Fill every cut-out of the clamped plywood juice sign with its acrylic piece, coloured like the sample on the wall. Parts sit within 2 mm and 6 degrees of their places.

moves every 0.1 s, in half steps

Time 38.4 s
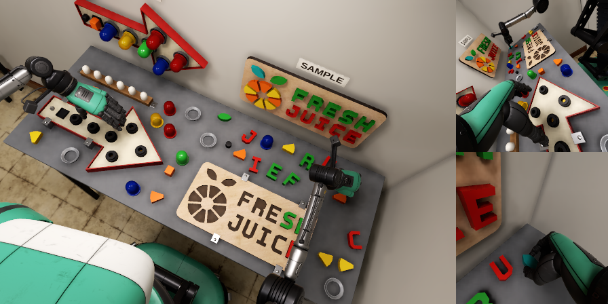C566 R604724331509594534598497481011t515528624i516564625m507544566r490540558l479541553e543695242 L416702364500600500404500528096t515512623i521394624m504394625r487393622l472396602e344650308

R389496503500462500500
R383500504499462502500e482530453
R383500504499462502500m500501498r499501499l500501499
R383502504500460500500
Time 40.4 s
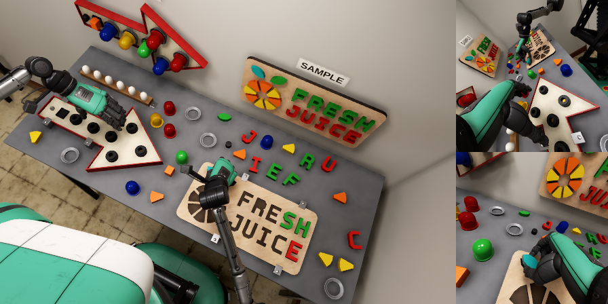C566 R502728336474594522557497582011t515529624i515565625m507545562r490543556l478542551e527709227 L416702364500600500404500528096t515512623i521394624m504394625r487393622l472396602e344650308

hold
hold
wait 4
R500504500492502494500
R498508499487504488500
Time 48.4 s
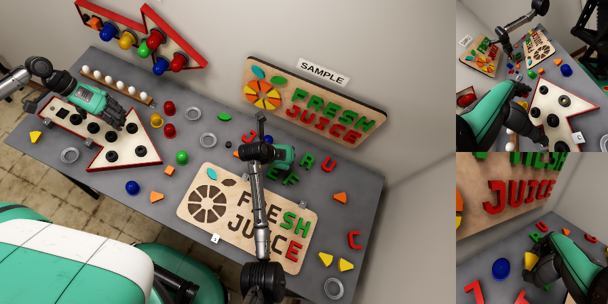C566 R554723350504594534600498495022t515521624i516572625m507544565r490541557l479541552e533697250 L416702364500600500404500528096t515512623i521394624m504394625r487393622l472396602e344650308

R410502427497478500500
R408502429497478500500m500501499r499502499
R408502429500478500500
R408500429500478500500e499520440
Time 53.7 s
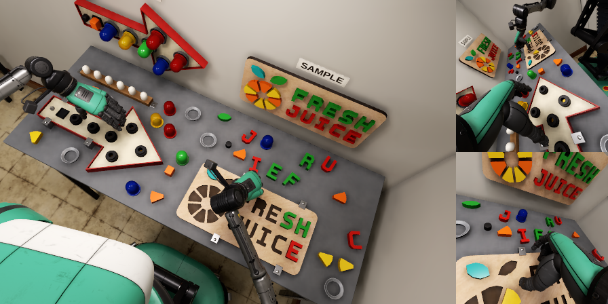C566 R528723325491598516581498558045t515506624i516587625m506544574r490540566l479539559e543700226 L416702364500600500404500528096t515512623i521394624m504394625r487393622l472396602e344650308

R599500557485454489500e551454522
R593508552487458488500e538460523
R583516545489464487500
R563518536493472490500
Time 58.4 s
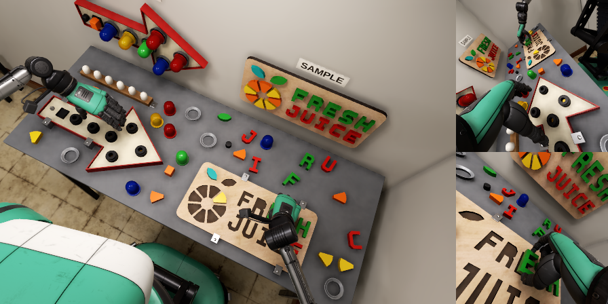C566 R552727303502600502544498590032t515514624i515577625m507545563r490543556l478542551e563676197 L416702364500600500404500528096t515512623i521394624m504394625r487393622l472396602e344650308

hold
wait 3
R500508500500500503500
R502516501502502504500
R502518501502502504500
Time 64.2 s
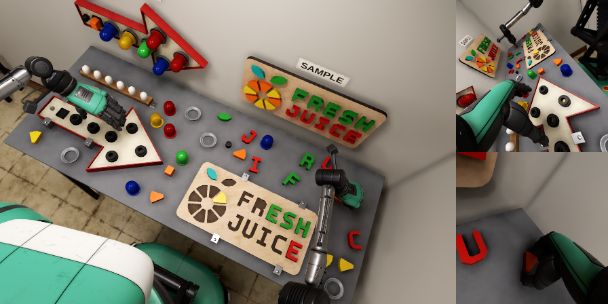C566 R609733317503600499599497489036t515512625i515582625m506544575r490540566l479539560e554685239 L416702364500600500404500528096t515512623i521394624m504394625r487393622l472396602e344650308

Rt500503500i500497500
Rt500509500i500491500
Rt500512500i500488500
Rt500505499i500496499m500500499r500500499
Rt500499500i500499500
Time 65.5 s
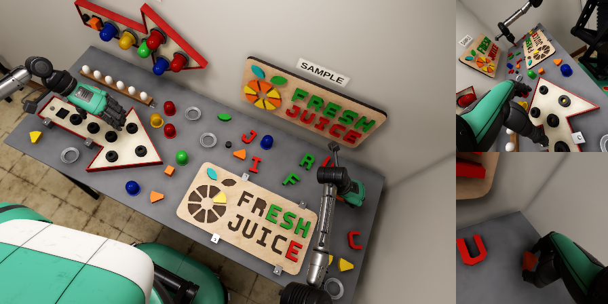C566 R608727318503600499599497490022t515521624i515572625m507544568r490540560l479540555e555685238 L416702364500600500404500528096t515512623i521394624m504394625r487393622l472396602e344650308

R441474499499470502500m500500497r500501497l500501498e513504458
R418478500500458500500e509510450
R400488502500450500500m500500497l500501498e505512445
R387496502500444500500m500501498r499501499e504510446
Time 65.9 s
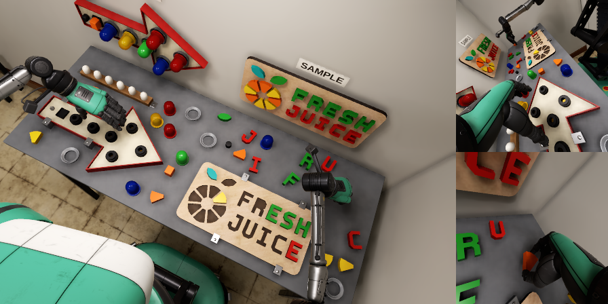C566 R592723318503600500598497518022t515521624i515572625m507544565r491541557l479541552e557686228 L416702364500600500404500528096t515512623i521394624m504394625r487393622l472396602e344650308

R383500502499442502500e504506451
R383500502500440503500
R383500502500440503500m500501499r500501499l500501499
R383500502499440502500
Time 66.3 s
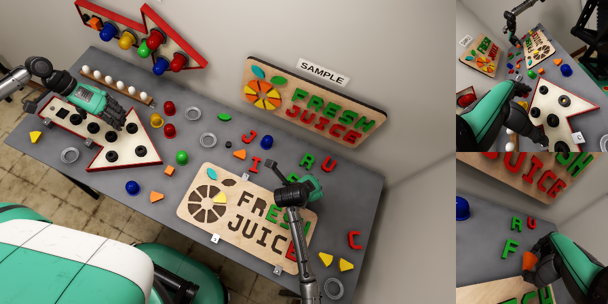C566 R568723319503600501582497557023t515521624i515572625m507545563r490542557l478541551e558687219 L416702364500600500404500528096t515512623i521394624m504394625r487393622l472396602e344650308

R384500503499440502500
R384502503500442503500
R384500503500442503500e501500496
R383500502500442500500e500500503
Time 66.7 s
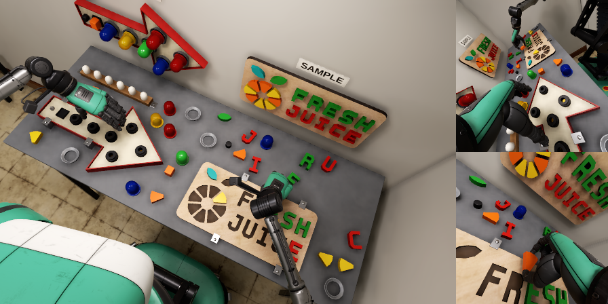C566 R543723320502600502551498586023t515521624i515572625m507545563r490542556l478542551e557688217 L416702364500600500404500528096t515512623i521394624m504394625r487393622l472396602e344650308

R384500503500440500500
R384498503500440503500
R384500503500442503500
R386502504500442503500
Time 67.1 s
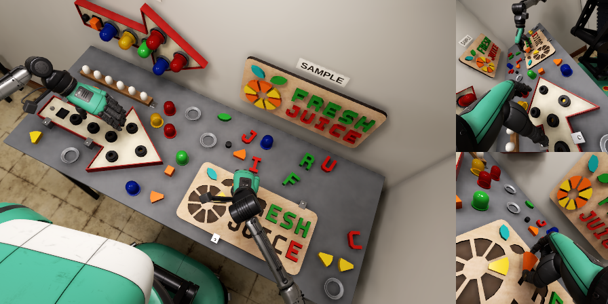C566 R519723320502600502511498599023t515521624i515572625m507545563r490542556l478542551e556689220 L416702364500600500404500528096t515512623i521394624m504394625r487393622l472396602e344650308

R394510503500446503500
R407518502499452502500
R427518502500462500500
R447512501502472501500
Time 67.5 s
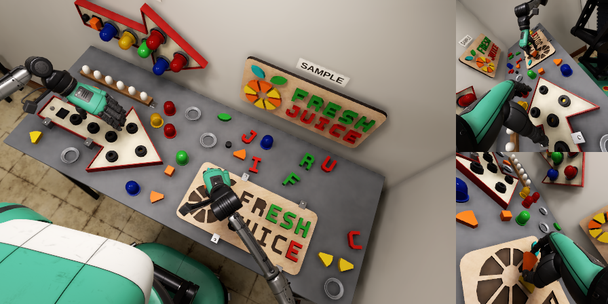C566 R499726321501600502475498597023t515521624i515572625m507545563r490542556l478542551e552692227 L416702364500600500404500528096t515512623i521394624m504394625r487393622l472396602e344650308

R467506501502484501500
R483502500499492502500
hold
hold
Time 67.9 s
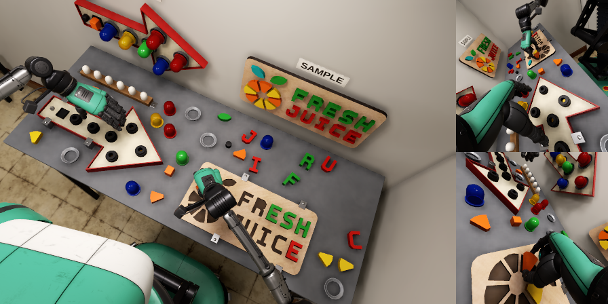C566 R494727321500600502467498595023t515521624i515572625m507545563r490542556l478542551e551693229 L416702364500600500404500528096t515512623i521394624m504394625r487393622l472396602e344650308

R500500500502500501500
hold
hold
hold
hold
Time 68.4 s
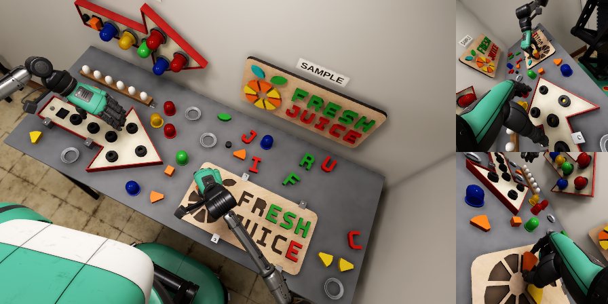C566 R494727321500600502467498594023t515521624i515572625m507545563r490542556l478542551e551693228 L416702364500600500404500528096t515512623i521394624m504394625r487393622l472396602e344650308

R500504500509502501500
R502510501518504503500
R501512498519502504500
R501510498516500505500
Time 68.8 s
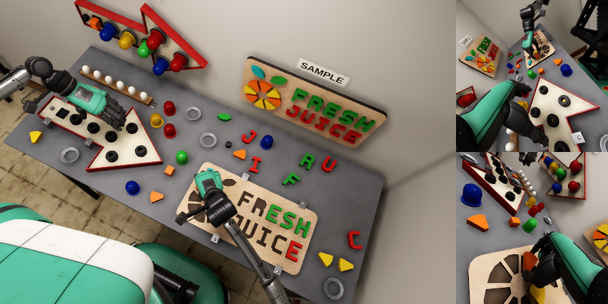C566 R494729322498599513469487594023t515521624i515572625m507545563r490542556l478542551e551694223 L416702364500600500404500528096t515512623i521394624m504394625r487393622l472396602e344650308

R501508498
R502506497
R502504494498500499500
R502502494497500498500
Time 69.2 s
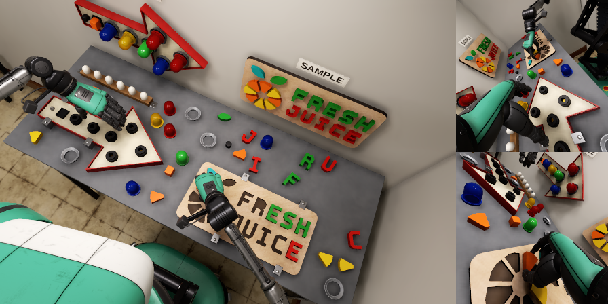C566 R495730321497599515469485594023t515521624i515572625m507545563r490542556l478542551e551694220 L416702364500600500404500528096t515512623i521394624m504394625r487393622l472396602e344650308

R500502497488500496500
R499502502482500494500
R499504504483500493500
R499502504489500495500
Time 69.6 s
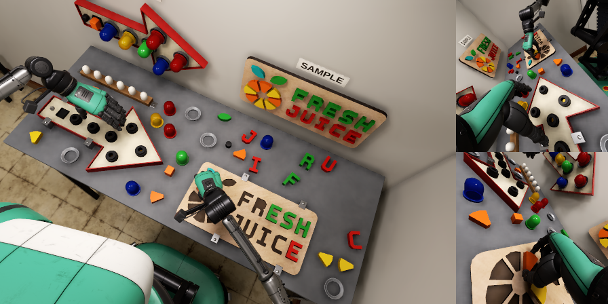C566 R495731321501600504469496595023t515521624i515572625m507545563r490542556l478542551e550694226 L416702365500600500404500528096t515512623i521394624m504394625r487393622l472396602e344650308

R499500502494500498500
hold
hold
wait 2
Rt501510498i501489498
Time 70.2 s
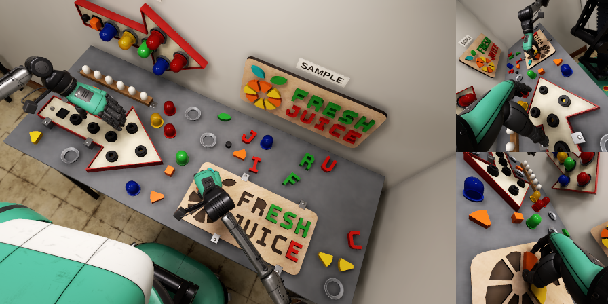C566 R495731321502600503469498595023t515521624i515572625m507545563r490542556l478542551e550694227 L416702364500600500404500528096t515512623i521394624m504394625r487393622l472396602e344650308

Rt500501500i500500501
R500500500499500502500t500499500i500501500
Rt500498500i500501500
Rt500498500i500501499
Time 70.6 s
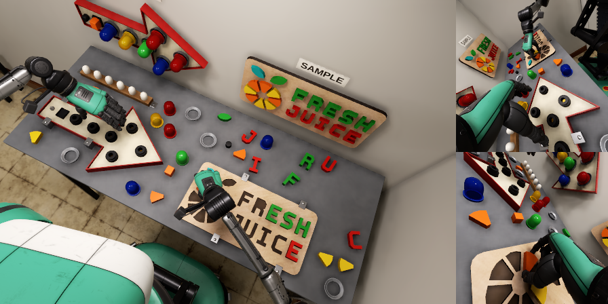C566 R495731321501600502469498595026t515519624i515575626m507545563r490542556l478542551e550694227 L416702364500600500404500528096t515512623i521394624m504394625r487393622l472396602e344650308

R500498500t500497500i500502500
R500494500t500494500i500506500m500499504r500500503l501498502
R500488500m500498507r500499504l500499503
R500476500m500498507r500497505l501498506
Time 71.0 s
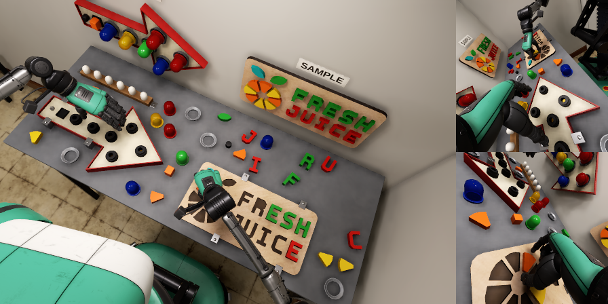C566 R494729321501600502469498595034t515513624i515580626m507544568r490541559l478541553e550694228 L416702364500600500404500528096t515512623i521394624m504394625r487393622l472396602e344650308

R503466500m500500506r500499505l500499504
R514468508501494498500m500500505r500500504
R527478517502484497500r500501503l500500502
R548488532501470496500r500500502
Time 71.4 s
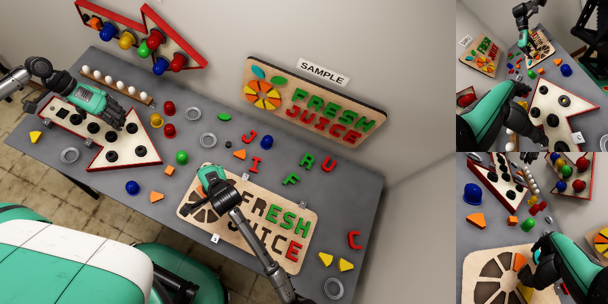C566 R498724324502600503461498592035t515513624i515581626m507543574r490541564l478540557e552691229 L416702364500600500404500528096t515512623i521394624m504394625r487393622l472396602e344650308

R566492545502458494500r500500502l500500502
R585496557503450492500
R594500561504446491500
R597500563506442492500
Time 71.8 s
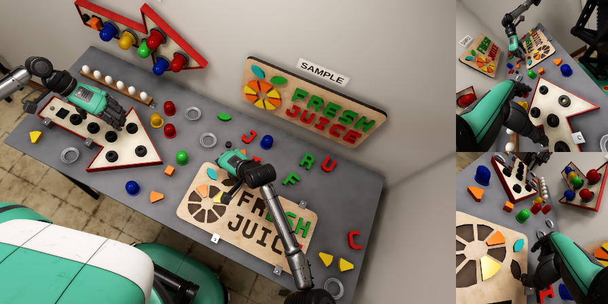C566 R517723335507600506430500572035t515513624i515581626m507543574r490541566l478540559e557683236 L416702364500600500404500528096t515512623i521394624m504394625r487393622l472396602e344650308

R594500561507442493500l501499501
R589508557509446494500
R580518550509452494500
R563518539506462495500
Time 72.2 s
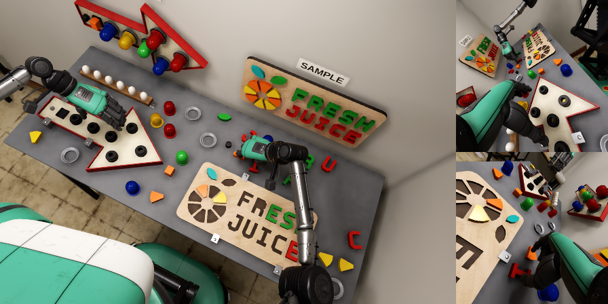C566 R534725347506599514409500541035t515512624i515581626m507543574r490541566l479539560e554678248 L416702364500600500404500528096t515512623i521394624m504394625r487393622l472396602e344650308

R546512528505472496500
R530508517504484498500
R516504509502492497500
R506500502501496498500
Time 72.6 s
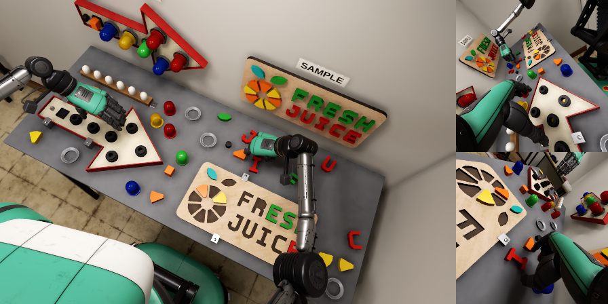C566 R539727350506598516405501530035t515512624i515581626m507543574r490541566l479539560e551676256 L416702364500600500404500528096t515512623i521394624m504394625r487393622l472396602e344650308

hold
hold
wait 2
R503504500500500503500t500505500i500495500
R503506500502498504500t500506500l500500499
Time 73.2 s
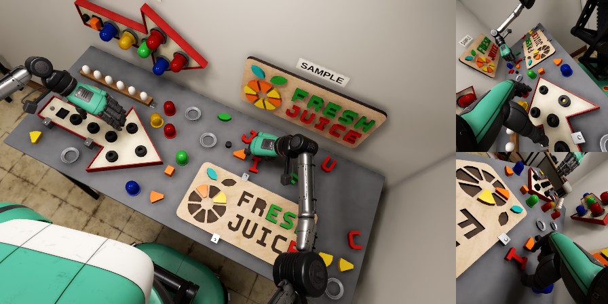C566 R540727350505598517405500530033t515513624i515580626m507543574r490541566l479539560e551676256 L416702364500600500404500528096t515512623i521394624m504394625r487393622l472396602e344650308

R501508498t500502500i500498500l500501500
R501506498t500502500i500496499
R501506498i500499500
R500508500
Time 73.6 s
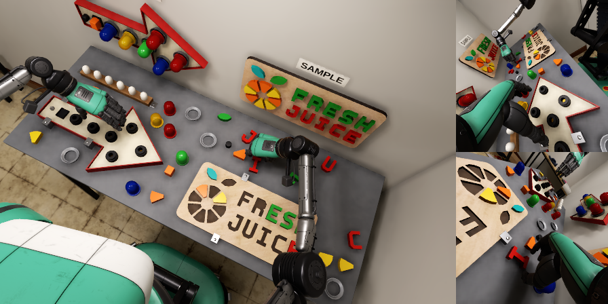C566 R540729350504598517404499529027t515517624i515575625m507543574r490541566l479540560e550676256 L416702364500600500404500528096t515512623i521394624m504394625r487393622l472396602e344650308

R500514500l500499500
R500520500
R500516500
R500510500
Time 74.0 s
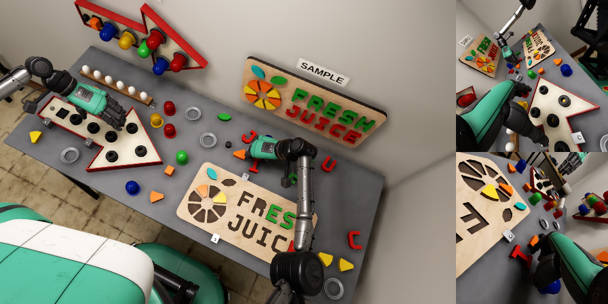C566 R540732350504598517404499529027t515518624i515576626m507543574r490541566l478539560e549677256 L416702364500600500404500528096t515512623i521394624m504394625r487393622l472396602e344650308

R500504500
hold
hold
Rt500502500i500496500
Rt500508500i500491500
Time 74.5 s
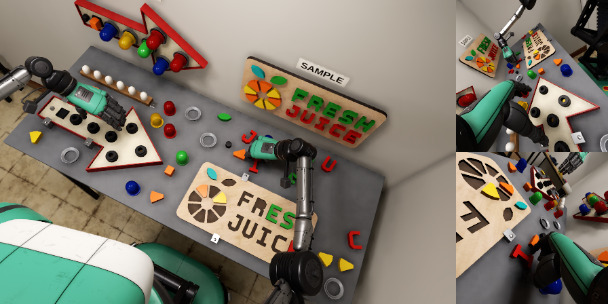C566 R540733350504598517404499529026t515518624i515575626m507543574r490541566l478539560e549677256 L416702364500600500404500528096t515512623i521394624m504394625r487393622l472396602e344650308

Rt500512500i500489500
Ri500493500
Rt499500500i500498500
Rt500503499i501492498
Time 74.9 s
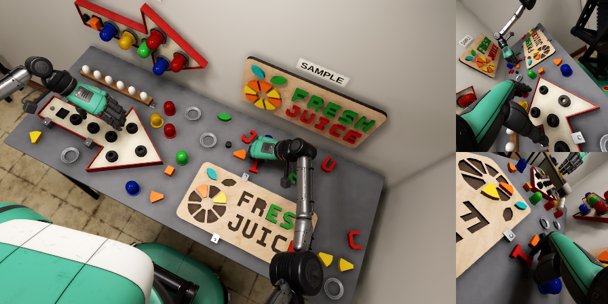C566 R540733350504598517404499529015t515526625i515568626m507543574r490541566l478539560e549677256 L416702364500600500404500528096t515512623i521394624m504394625r487393622l472396602e344650308

Rt501508497i502487496m500500497r500500497l501501498
Rt502514496i502485495
R500496500t502515496i502487496m500500497r500500497l501500497
R498482499m500500497r500500497l501500497
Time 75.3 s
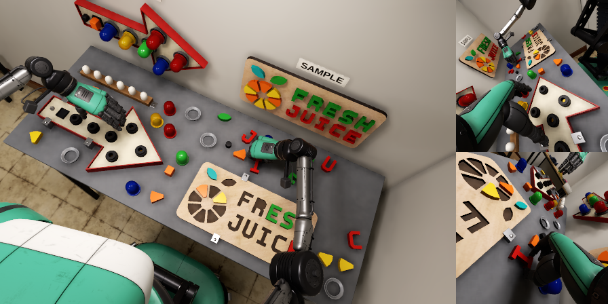C566 R540733350504598517404499529014t515525624i515565625m507544571r490541563l479539557e549677256 L416702364500600500404500528096t515512623i521394624m504394625r487393622l472396602e344650308

R500466497m500500497
R501462486m500500497r500500497l500500498
R504468471499502502500m500500497r500500497l500500498
R506476447499504502500e539502442
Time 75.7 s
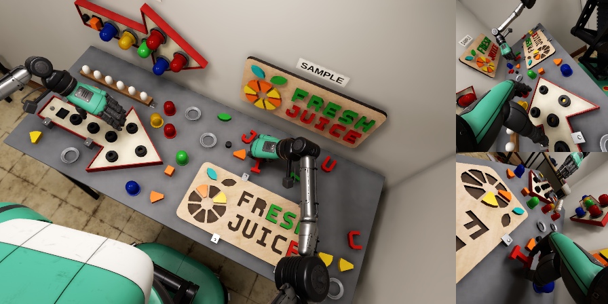C566 R540726347504598517405499530014t515525624i515565625m507544567r490540560l479539554e553677252 L416702365500600500404500528096t515512623i521394624m504394625r487393622l472396602e344650308

R507480426499506502500m500500497r500501497l500501498
R508490404497506500500
R509496395497506500500
R509500393496506502500m500501498r499501499l500501499
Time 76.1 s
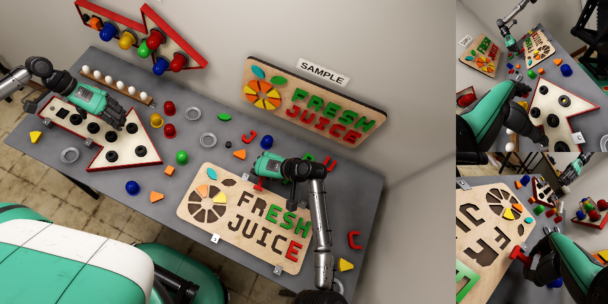C566 R542723329505599516406499534014t515525624i515565625m507544564r490541557l479540552e562677233 L416702364500600500404500528096t515512623i521394624m504394625r487393622l472396602e344650308

R510500394498508503500
R510500394499508502500
R509504395497506500500r500501499l500501499
R509512403496506502500
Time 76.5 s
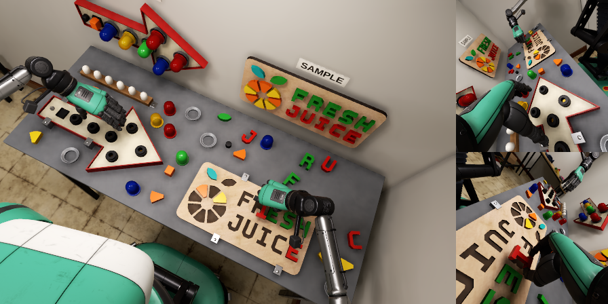C566 R544723307505599515408499539015t515525624i515565625m507545563r490542556l478542551e567671210 L416702364500600500404500528096t515512623i521394624m504394625r487393622l472396602e344650308

R508520414498506503500
R506518433499504502500
R505512452
R502506470497502500500
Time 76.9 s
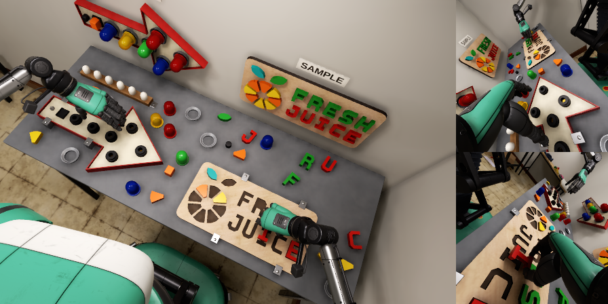C566 R545727292505599515409498542015t515525624i515565625m507545563r490543556l478542551e569661196 L416702364500600500404500528096t515512623i521394624m504394625r487393622l472396602e344650308

R502502484
R500498493
hold
R500500500
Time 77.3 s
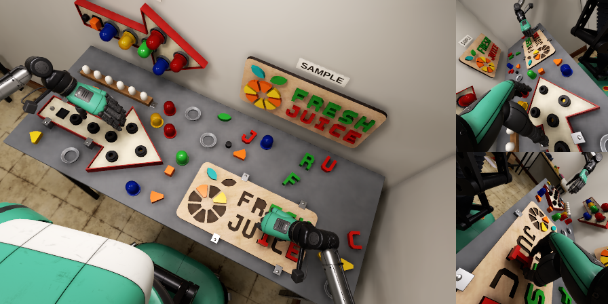C566 R545727289505599514410499543015t515525624i515565625m507545563r490543556l478542551e569659195 L416702364500600500404500528096t515512623i521394624m504394625r487393622l472396602e344650308

hold
hold
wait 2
R499508502
R499516502503498500500
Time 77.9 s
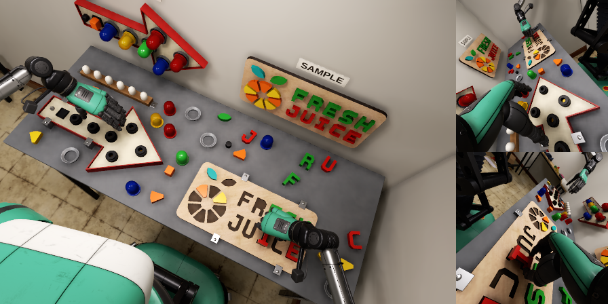C566 R545728290505599513410499543015t515525624i515565625m507545563r490543556l478542551e569660195 L416702364500600500404500528096t515512623i521394624m504394625r487393622l472396602e344650308

R499516502
R500510500500500500500
R500508500
R500508500
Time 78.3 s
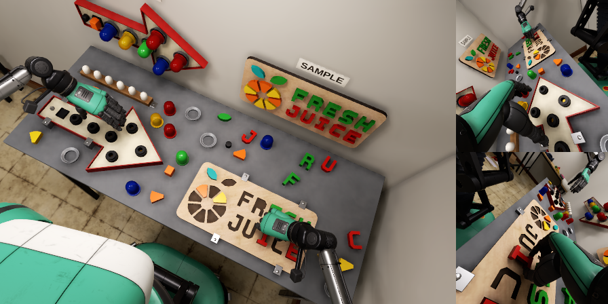C566 R545731290505599514409498542015t515525624i515565625m507545563r490543556l478542551e568661195 L416702364500600500404500528096t515512623i521394624m504394625r487393622l472396602e344650308

hold
hold
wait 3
Rt501507499i500493499
Rt500501500i500499500
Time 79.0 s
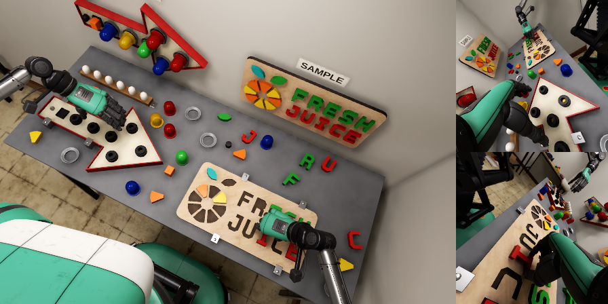C566 R545731290505599514409498542015t515525624i515565625m507545563r490543556l478542551e568662195 L416702364500600500404500528096t515512623i521394624m504394625r487393622l472396602e344650308

Rt500499500i500501500
Rt500498500i501501500
Rt500498500i500502500
Rt500497500i500502500
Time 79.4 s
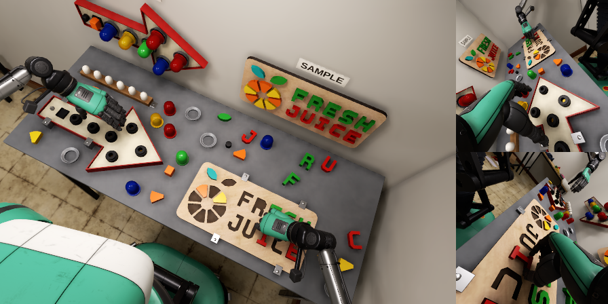C566 R545731290505599514409498542018t515523624i515568626m507545563r490543556l478542551e568662195 L416702364500600500404500528096t515512623i521394624m504394625r487393622l472396602e344650308

R500496500t500490500i500510500m500499504r500500503l501498502
R500490500t500483500i500515500m500498507r500499504l500499503
R500476500t500483500i500517500m500498507r500498507l501498506
R503464500t500491500m499500506l500499504
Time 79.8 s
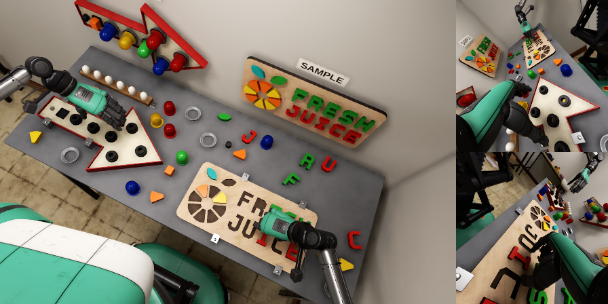C566 R545729290505599514409498542039t515508624i515582626m507543569r490541560l478540554e569660195 L416702364500600500404500528096t515512623i521394624m504394625r487393622l472396602e344650308

R516466499500508500500m499501505r500500504
R532478496500516500500r500500502l500500502
R559488493500528500500t500501500r500500502
R587494492500542500500
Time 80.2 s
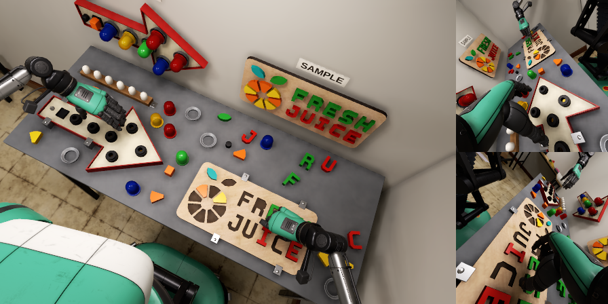C566 R552724289507599514415498552045t515505624i515588626m506543574r490541564l478540558e569654192 L416702364500600500404500528096t515512623i521394624m504394625r487393622l472396602e344650308

R607496491501552498500r500500502l501500501
R616500490500556497500
R621500489500558497500
R621500489500558497500l500499501
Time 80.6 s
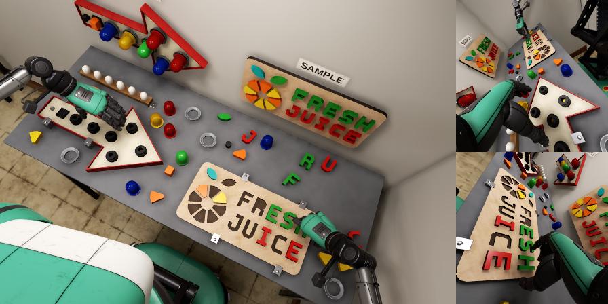C566 R576723287512599510442499581045t515506624i515588626m506544574r490541566l479540559e569644189 L416702364500600500404500528096t515512623i521394624m504394625r487393622l472396602e344650308

R623498490500560497500
R620500491500558497500
R612510492501554496500
R599518493500548497500
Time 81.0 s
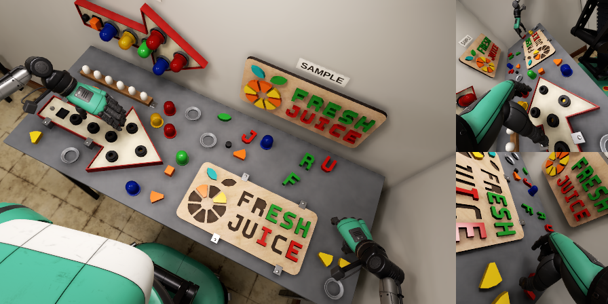C566 R601724284516599504480500598045t515506624i515588626m506544574r490541566l479539560e569644189 L416702364500600500404500528096t515512623i521394624m504394625r487393622l472396602e344650308

R578518495500538497500
R557514497500528497500
R534508497500516497500
R518502498500508497500
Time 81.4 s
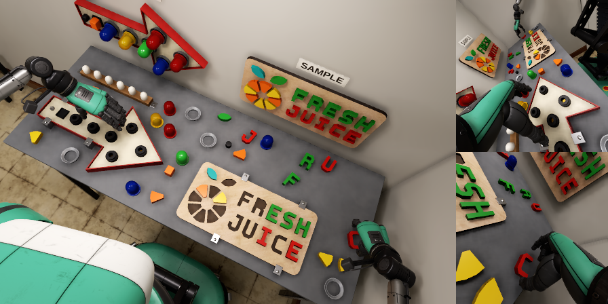C566 R614727283517599500502500600045t515506624i515588626m506544574r490541566l479539560e569649190 L416702364500600500404500528096t515512623i521394624m504394625r487393622l472396602e344650308

hold
R502500501500502500500
hold
R500500500
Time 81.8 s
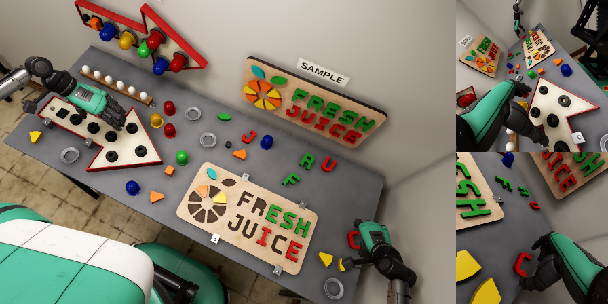C566 R615727283517598499503500600045t515506624i515588626m506544574r490541566l479539560e569650191 L416702364500600500404500528096t515512623i521394624m504394625r487393622l472396602e344650308

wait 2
R498508499
R498518496501498498500
R498524496
R498522499
